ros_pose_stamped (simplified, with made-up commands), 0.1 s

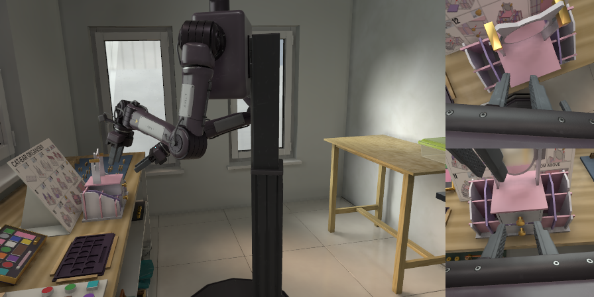R 407 -13 892, 78 30 -55, 36 -93 0, 41. L 471 53 940, 38 -3 -93, -8 -100 0, 29. Base. Camera -156 1171 1251, 17 -96 -22, -98 -17 -3
right_pose: {position: {x: 0.4075, y: -0.0125, z: 0.8922}, orientation: {x: -0.866, y: -0.159, z: -0.465, w: 0.087}}
right_gripper: {position: 0.0411}
left_pose: {position: {x: 0.4705, y: 0.0527, z: 0.9402}, orientation: {x: 0.980, y: -0.040, z: 0.192, w: 0.009}}
left_gripper: {position: 0.0288}
base: {forward: 0.0000, left: 0.0000, turn_left: 0.000}

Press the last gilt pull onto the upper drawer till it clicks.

right_pose: {position: {x: 0.3949, y: -0.0182, z: 0.9268}, orientation: {x: -0.865, y: -0.161, z: -0.468, w: 0.084}}
right_gripper: {position: 0.0699}
left_pose: {position: {x: 0.4713, y: 0.0925, z: 0.9744}, orientation: {x: 0.973, y: -0.032, z: 0.230, w: 0.006}}
base: {forward: -0.0002, left: 0.0000, turn_left: 0.000}
